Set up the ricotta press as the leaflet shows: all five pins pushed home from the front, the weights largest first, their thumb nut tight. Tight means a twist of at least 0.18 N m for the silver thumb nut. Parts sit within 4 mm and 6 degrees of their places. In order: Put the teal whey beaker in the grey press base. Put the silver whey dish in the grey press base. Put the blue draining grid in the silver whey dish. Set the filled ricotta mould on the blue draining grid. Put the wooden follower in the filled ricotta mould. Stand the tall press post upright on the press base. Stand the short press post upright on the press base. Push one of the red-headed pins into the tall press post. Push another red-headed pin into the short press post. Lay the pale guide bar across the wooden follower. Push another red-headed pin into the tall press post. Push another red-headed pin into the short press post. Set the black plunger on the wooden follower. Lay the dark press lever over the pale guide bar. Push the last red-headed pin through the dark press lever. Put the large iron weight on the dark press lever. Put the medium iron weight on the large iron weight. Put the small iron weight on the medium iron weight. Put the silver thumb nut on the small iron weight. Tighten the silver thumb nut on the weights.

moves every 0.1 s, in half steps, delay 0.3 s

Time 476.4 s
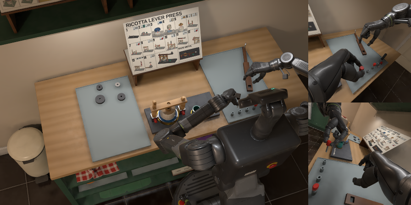C560 R632893516464593488407465511029t515517625i515577626m506543574r490540566l478540559e714831463 L610891480568573493494496400002t515466624i516442625m507456563r490458557l478459551e515881418

L390500460523528488500
L394498462528524487500
L400498462532520489500
L405500463534514492500
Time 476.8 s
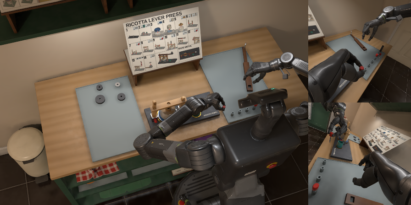C560 R633893516464593488407465511029t515517625i515577626m506543574r490540566l478540559e714832463 L588891472568571485473506404003t515466624i516442625m507455563r490458556l478458551e491871407

L409500465537510493500
L415500466538506494500
L421500467539504496500
L428500466540500497500
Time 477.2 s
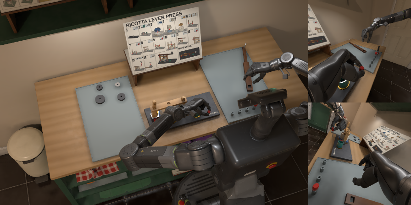C560 R633893516464593488407465511029t515517625i515577626m506543574r490540566l478540559e714832463 L568891465571570492463528412003t515466624i516442625m507455563r490458556l478458551e477861389

L432502468542498499500
L435502469540496500500
L437502472540496503500
L437502472538494504500
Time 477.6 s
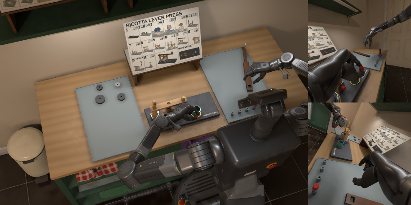C560 R633893516464593488407465511029t515517625i515577626m506543574r490540566l478540559e714832463 L553891459573568511463552423003t515466624i516442625m507455563r490458556l478458551e476862369

L440502473538492507500
L444502475538490507500e545526437
L447502475537490510500e560540440
L449502475536488511500
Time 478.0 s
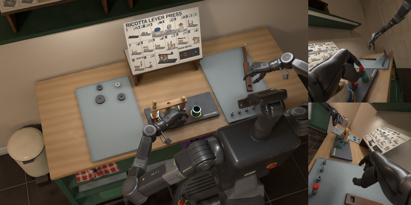C560 R633893516464593488407465511029t515517625i515577626m506543574r490540566l478540559e714832463 L540891454570564532464570438003t515466624i516442625m507455563r490458556l478458551e481865353

L451504474535486514500
L453504477534486512500
L452504479534486512500
L453502480534484512500e566538478
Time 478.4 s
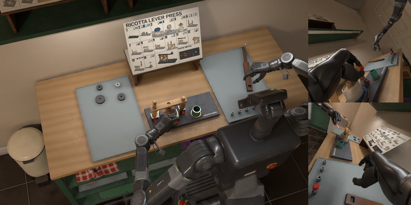C560 R633893516464593488407465511029t515517625i515577626m506543574r490540566l478540559e714832463 L528891450561558553463581455003t515466624i516442625m507455563r490458556l478458551e491870341

L454504482534484515500e568540487
L453504487532484513500
L452504499530486513500
L456504515524490509500
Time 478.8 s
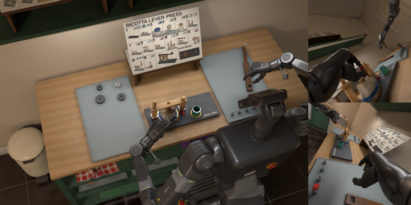C560 R632893516464593488407465511029t515517625i515577626m506543574r490540566l478540559e714832463 L518891446549548572459586470003t515466624i516442625m507455563r490458556l478458551e502876335

L463502527518492507500
L477500529
L488500524
L495500514
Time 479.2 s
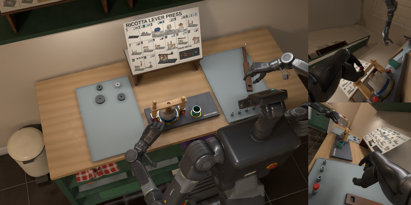C560 R633893516464593489407465511029t515517625i515577626m506543574r490540566l478540559e714832463 L509892447539537585453587484003t515466624i516442625m507455563r490458556l478458551e511883337

hold
hold
hold
hold
